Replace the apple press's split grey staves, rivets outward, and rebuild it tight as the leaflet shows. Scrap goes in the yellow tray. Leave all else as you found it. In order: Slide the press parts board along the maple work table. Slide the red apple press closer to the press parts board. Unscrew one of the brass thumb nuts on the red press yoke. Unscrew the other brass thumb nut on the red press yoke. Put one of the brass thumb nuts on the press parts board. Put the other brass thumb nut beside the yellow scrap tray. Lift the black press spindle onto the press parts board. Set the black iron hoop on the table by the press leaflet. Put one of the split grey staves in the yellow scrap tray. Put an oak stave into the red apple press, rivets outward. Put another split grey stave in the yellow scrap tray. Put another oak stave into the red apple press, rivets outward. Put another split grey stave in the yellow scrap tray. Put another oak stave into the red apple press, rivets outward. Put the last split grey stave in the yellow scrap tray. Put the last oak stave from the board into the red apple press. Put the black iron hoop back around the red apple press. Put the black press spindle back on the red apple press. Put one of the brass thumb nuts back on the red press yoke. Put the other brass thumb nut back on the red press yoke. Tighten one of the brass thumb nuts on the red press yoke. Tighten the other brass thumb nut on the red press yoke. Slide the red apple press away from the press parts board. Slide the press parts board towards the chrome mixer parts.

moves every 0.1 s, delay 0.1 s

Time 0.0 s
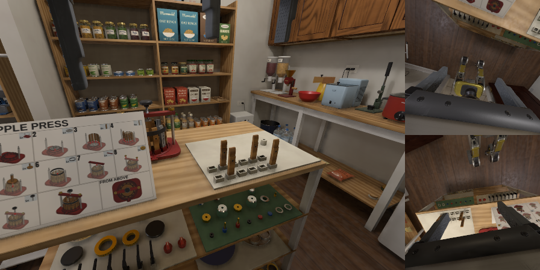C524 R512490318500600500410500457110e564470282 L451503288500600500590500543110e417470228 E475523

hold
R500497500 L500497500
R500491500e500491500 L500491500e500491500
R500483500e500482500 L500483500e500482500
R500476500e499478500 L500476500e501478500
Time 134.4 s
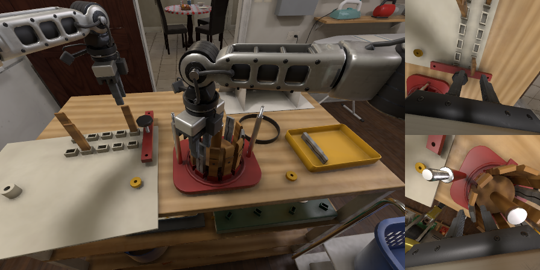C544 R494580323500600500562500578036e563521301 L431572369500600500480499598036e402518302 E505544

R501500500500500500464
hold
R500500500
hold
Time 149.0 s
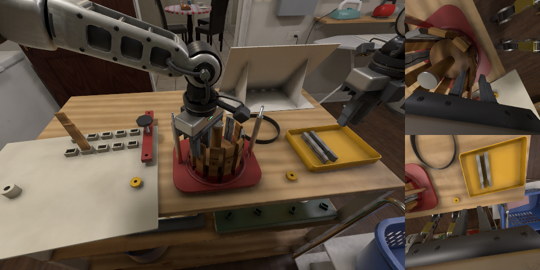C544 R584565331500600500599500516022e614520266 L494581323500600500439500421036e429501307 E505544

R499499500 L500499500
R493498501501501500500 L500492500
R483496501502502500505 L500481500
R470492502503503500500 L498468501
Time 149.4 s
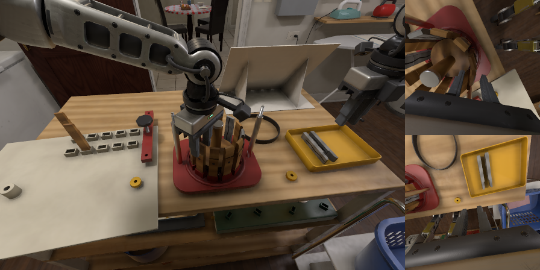C544 R582564331500600501599500515022e614520267 L494578323500600500439500421036e428501307 E505544

R458488503504505501507 L494457502
R451487503505506501500 L486453503
R449487503505506500504 L478457505
R449487503505505500500 L468469508
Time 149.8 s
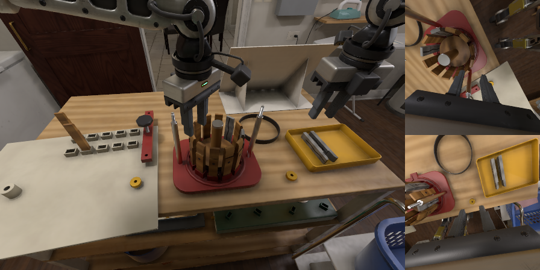C544 R566560332499600506600500509031e610517272 L491562324500600500439500421036e424494303 E505544

R449487504505505501500 L458482510
R448490504505506501500 L452493511500498501500
R449494503505506500500 L448500513501495502500
R452499503505505500500 L447504513502490503500e468504483
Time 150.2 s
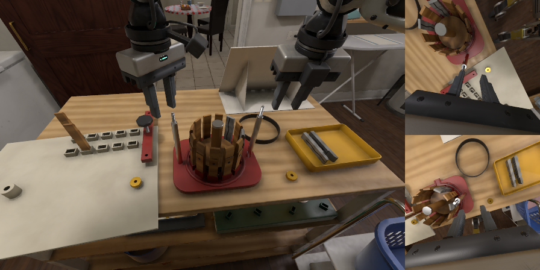C544 R540554334500599515600500499035e599513283 L471553329499600500441500419036e409493297 E505544

R456505503506505500500 L447506513502485504500
R468517502505506500500 L447509513502483505500
R481528502504505500500 L446511513502482505500
R491529502503503500500 L446511513502482506500
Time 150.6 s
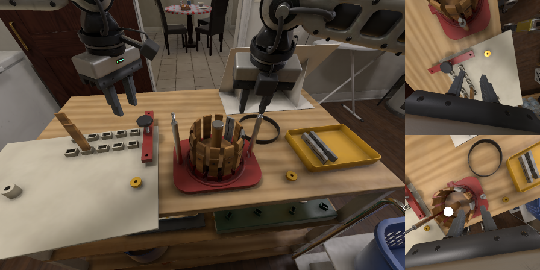C544 R524559335502597523600500490035e588512291 L448556334493600502460500408036e396496290 E505544

R497524500502502500500 L446511513502482506500
R500514500 L446511513502481506500e486506488
R501506500 L446511512501482506500e487511491
L446510512501482506500e488517495
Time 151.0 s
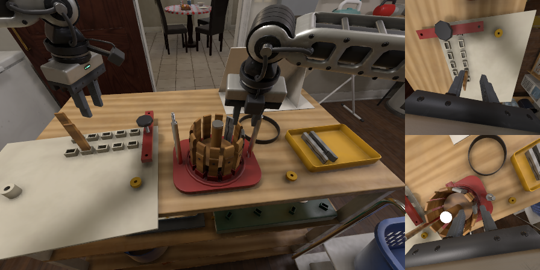C544 R522568335503597525599500488035e586517292 L423561340484599502488500401036e387500284 E505544

L446512512500482506500
L452513510500484506500
L461514508500487505500
L476514506500492503500e497513502
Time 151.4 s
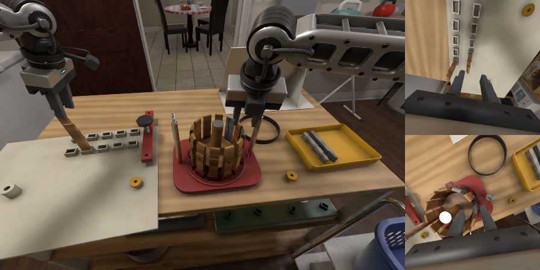C544 R522568335503597525599500488035e587517292 L401567345476597497513500401036e383506282 E505544

L489513503500496501500
L497509501
L500504500
hold
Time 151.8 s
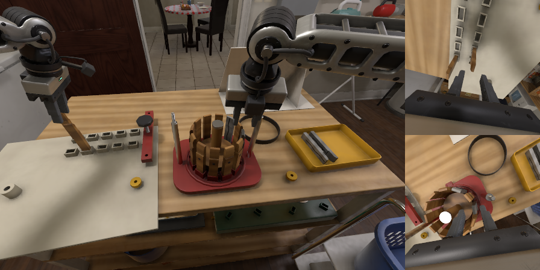C544 R522568335503597525599500488035e587517292 L397571346475597495519500402036e382511282 E505544

L500501500
hold
hold
hold
R500503500501500500500
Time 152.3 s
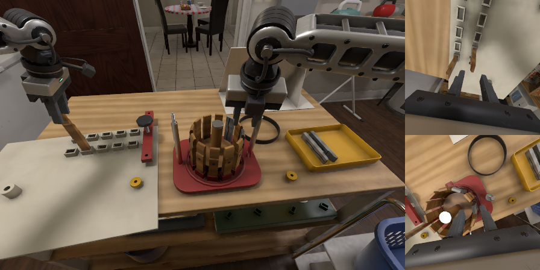C544 R522568335503597525599500488035e587517292 L396572346475597495519500402036e382511282 E505544

R500507500
R501513500
R501517500500501500500
R501519499
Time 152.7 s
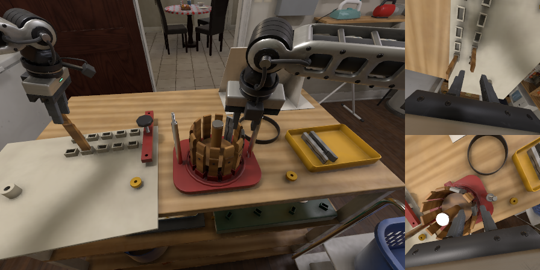C544 R523571335503597526599500488035e587518292 L397572346475597495519500402036e382511282 E505544

R500518499501501500500e501504500
R500513500e501504500
R500508500e501504500
Re500501500
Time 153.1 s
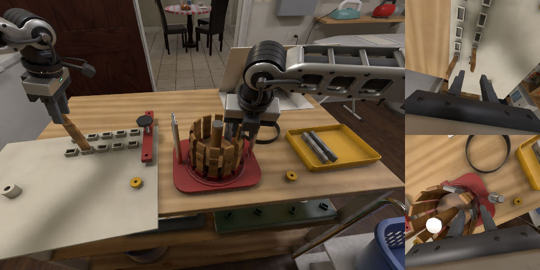C544 R523579335504596526599500486035e587521293 L397572346475597495519500402036e382511282 E505544

hold
R500500500
R500501500500500500465
hold
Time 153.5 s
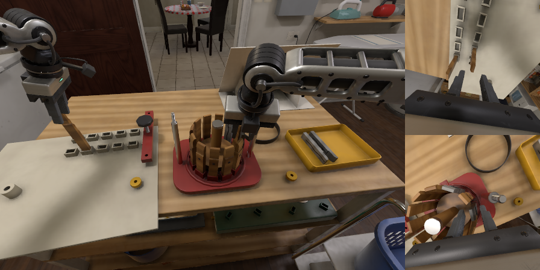C544 R523579335503596526599500486035e587521293 L397572346475597495519500402036e382511282 E505544

hold
hold
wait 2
R500495500
R500490500
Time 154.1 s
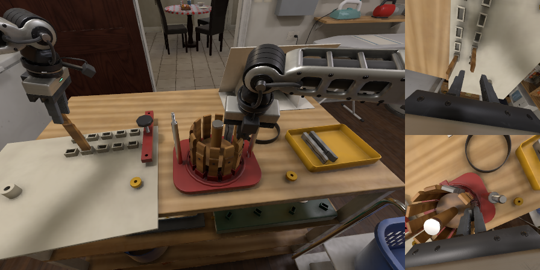C544 R523580335504596526599500486009e587521293 L397572346475597495519500402036e382511282 E505544

R500481500
R500471500
R500461500
R500455500
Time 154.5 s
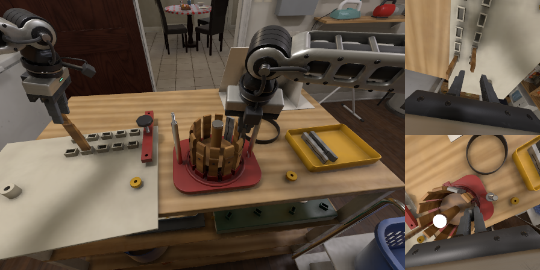C544 R523571335503596526599500486009e587518292 L397572346475597495519500402036e382511282 E505544

R500452500
R500452499
R502454499
R504457500
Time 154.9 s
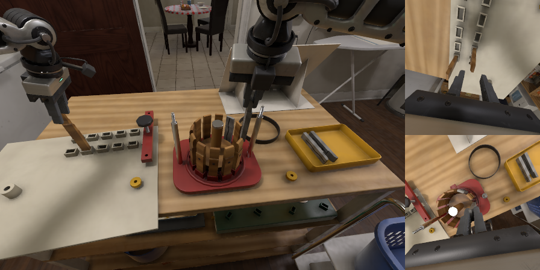C544 R523551335503596526599500486009e586509291 L397572346475597495519500402036e382511282 E505544

R508459500501499500500
R514461499503499500500
R526469498504498499500
R537482498505497499500
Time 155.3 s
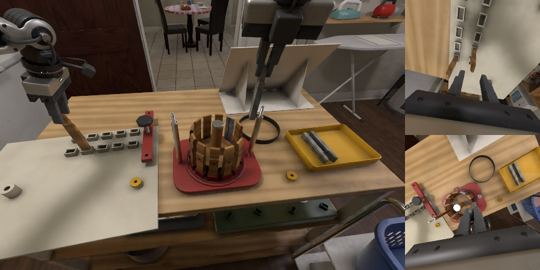C544 R527532334503596528599501487009e587501287 L397572346475597495519500402036e382511282 E505544

R546498498506496499500e537506474
R551509497507496499500
R553516496506497500500
R553520496506497500500
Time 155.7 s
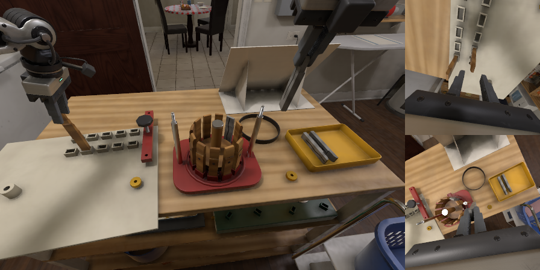C544 R546530333502593537600500493009e602503277 L397572346475597495519500402036e382511282 E505544

R552521497506497499500
R552521496506496499500
R552521496506496500500
R552521496506497500500
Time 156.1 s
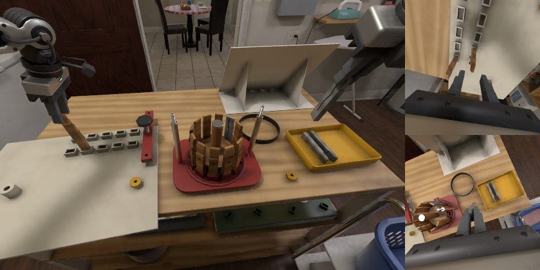C544 R569539332501589546600500498009e617515259 L397572346475597495519500402036e382511282 E505544

R552521496506497500500
R552520496506497500500
R552520497507496500500
R551521498507496500500
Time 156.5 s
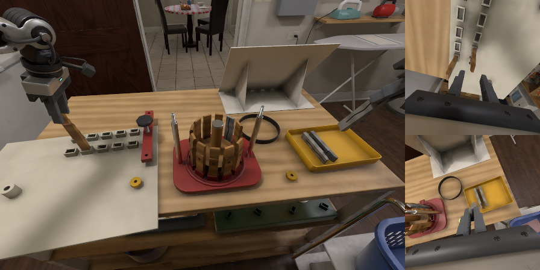C544 R592548330498584554600500503009e624524239 L397572346475597495519500402036e382511282 E505544

R545521503506497500500
R535522511506497500500
R518523526507497500500
R504524540507497501500
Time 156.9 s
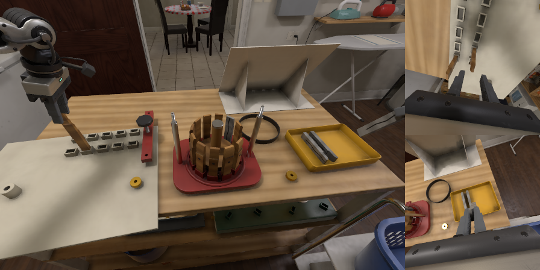C544 R611557332494579562600500509009e625527228 L397571346475597495519500402036e382511282 E505544

R494525547506496501500e498501535
R491525546505497501500e496501537
R492521535505498500500e496503529
R494517522503498500500e496504519
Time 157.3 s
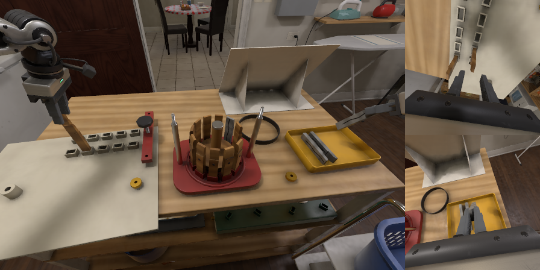C544 R611569350490573568599501514009e624528241 L397572346475597495519500402036e382511282 E505544

R496510511
R498505503
hold
R499500500501500500500
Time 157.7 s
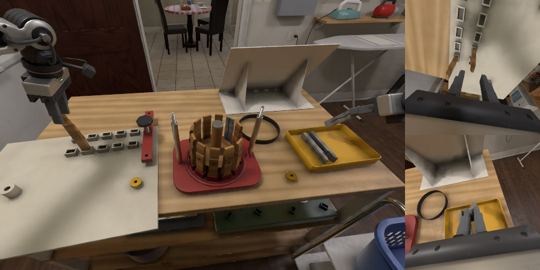C544 R610574356489571570599500516009e623529246 L397572346475597495519500402036e382511282 E505544

hold
R500500500
hold
hold
R501506499500500500507
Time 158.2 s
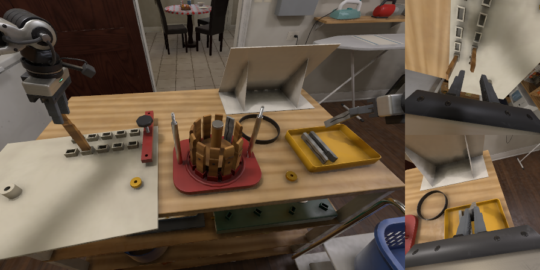C544 R610574356489570570599500516009e623529246 L397572346475597495519500402036e382511282 E505544

R501514499
R501521498499500500500
R501524497
R501522496
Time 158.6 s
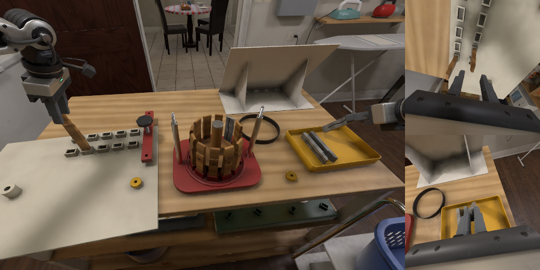C544 R610579355489571570599500516009e623530246 L397572346475597495519500402036e382511282 E505544

R501517495
R501515489
R502516484500501500507
R503521481
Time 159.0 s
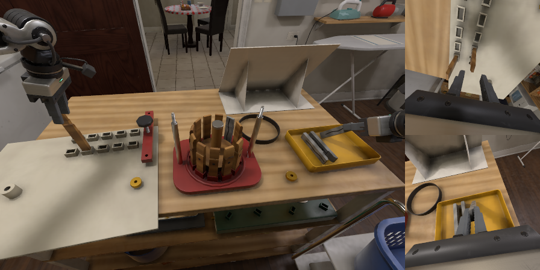C544 R611588352489570571599500516010e624532244 L397572346475597495519500402036e382511283 E505544

R503522483
R502523485499499500507
R502524486
R502525488499500500500
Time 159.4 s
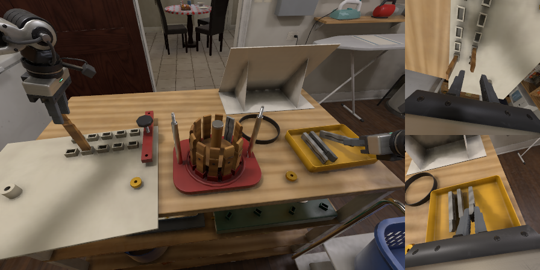C544 R612597345489570570599500516010e624533239 L397572346475597495519500402036e382511282 E505544

R501525490
R501522492
R501517495499500500512
R500509498
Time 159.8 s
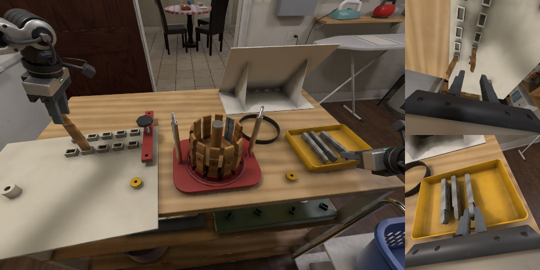C544 R613607340489571570599500516021e624535238 L397572346475597495519500402036e382511282 E505544

R500502500500500500500
hold
hold
L500503500
L500506500500500501500
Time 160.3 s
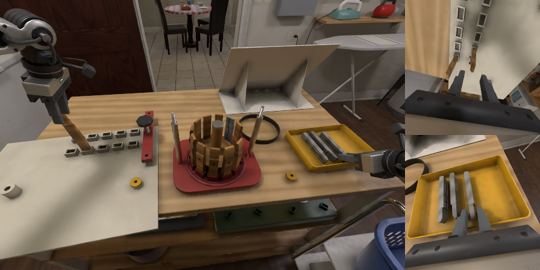C544 R613608340489571570599500516022e624535239 L397572346475597495519500402036e382511282 E505544

L500512500
L500516501
L499518501
L499517500500499500500
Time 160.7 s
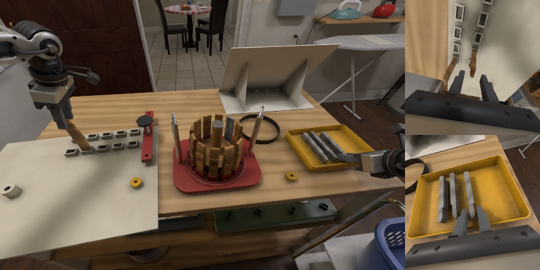C544 R613608340489571570599500516022e624535239 L396578346474597495519500402036e382512283 E505544

L499513500
L500508500
L500504500
hold
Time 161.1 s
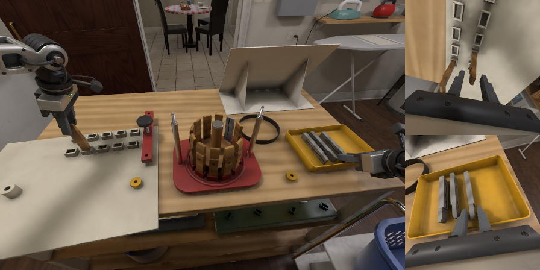C544 R613608340489571570599500516022e624535239 L396583346474597495520500402036e383514284 E505544

L500500500
L500500500500500500464
hold
hold
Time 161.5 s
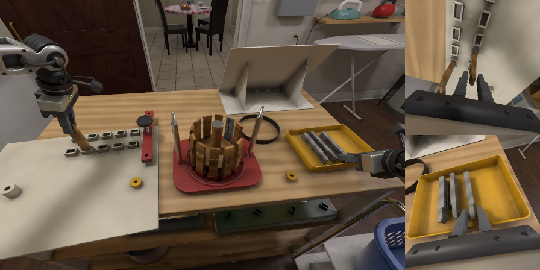C544 R613608340489571570599500516022e624535239 L396583346474597495520500402021e383514284 E505544

hold
hold
hold
L500494500
L500487500
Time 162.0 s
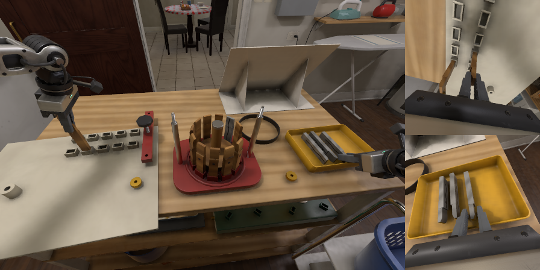C544 R613608340489571570599500516022e624535239 L396583346474597495520500402009e383514284 E505544

L501479500
L501475500
L501477501
L500484500
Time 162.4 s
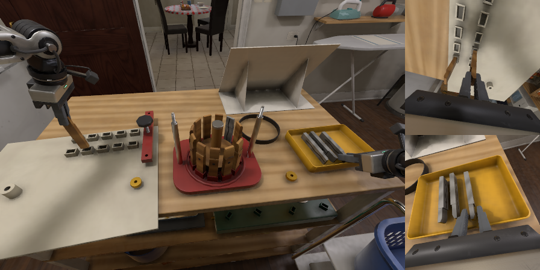C544 R613608340489571570599500516022e624535239 L396575346474597495520500402009e382512283 E505544

L500492500
hold
hold
R500493497 L508495500499504500500
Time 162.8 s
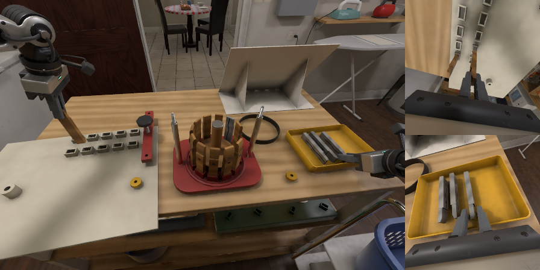C544 R613608340489571570599500516022e624535239 L396570346474597495520500402009e382511283 E505544

R500485493 L518489499499509500500
R501475488498500500500 L531480497500515500500e506487502
R499468485494500499500 L542474496500520500500
R491464487488500498500 L548471496500523500500
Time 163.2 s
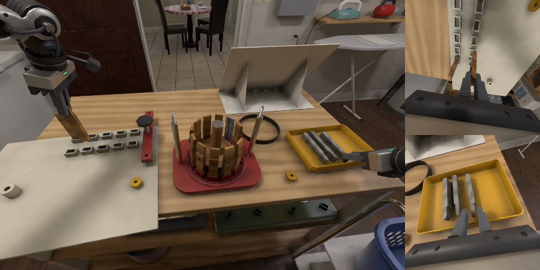C544 R613604338489571569599500516022e625533234 L402567346474596497510499401009e384508283 E505544

R483465490483500497500 L549470497500523500500
R474467494479500497500 L550470497500523500500
R468468497476500497500e496492537 L551470497500524500500e510492506
R465467499476500496500 L551470497499524500500e523480509
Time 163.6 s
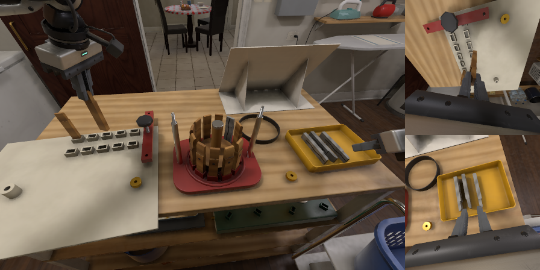C544 R606587333492586550599500515022e625530235 L425552344474596507472500404009e390501287 E505544

R465465499476500496500 L550470497499524500500e528474508
R467467497476500496500 L551469496500524500500e527478508
R469469497479500496500 L551470496500524499500
R476476499484500498500 L551472496500524499500
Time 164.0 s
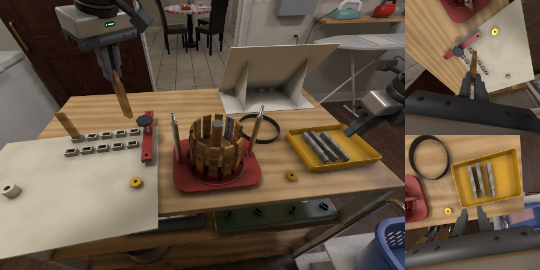C544 R592572332497599517599500515022e620524256 L448539342478596516438499421009e401492291 E505544

R485485499489500499500 L552476496500524500500
R493493499 L555483495500523500500
L556491495500523500500
L556501495500523500500
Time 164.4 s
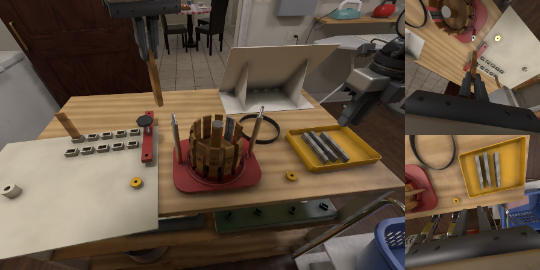C544 R584565331500600500599500515022e614520266 L471528340486596522414499448009e416487296 E505544

L556508495500523499500
L555514495500523499500e534503509
L554517495500523499500
L553520495500522500500
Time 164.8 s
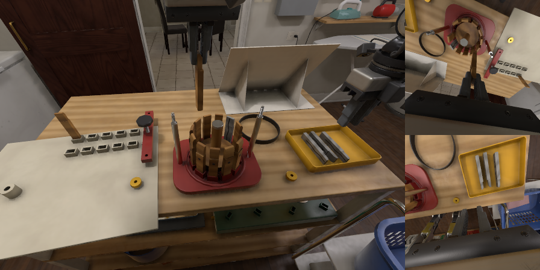C544 R584565331500600500599500515022e614520266 L496531338494597525402499482009e432487300 E505544

L551521495500520500500
L543522496500514499500
L532522497501508499500
L518523498501504499500
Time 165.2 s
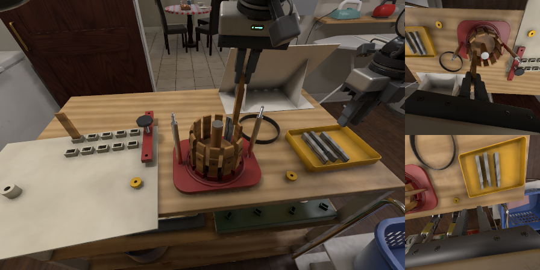C544 R584565331500600500599500515022e614520266 L518540336502597525401499510009e447492304 E505544

L508525499
L502531500
L500537500
L499540500
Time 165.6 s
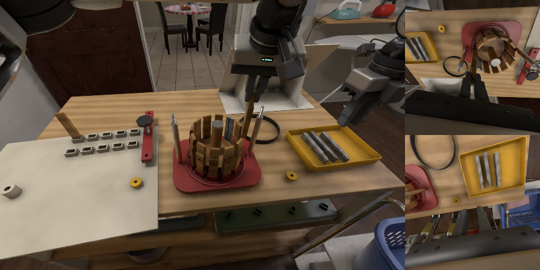C544 R584565331500600500599500515022e614520266 L523552335503596526401500514009e451497306 E505544

L499540500
L499533500
L500523500
L500512500
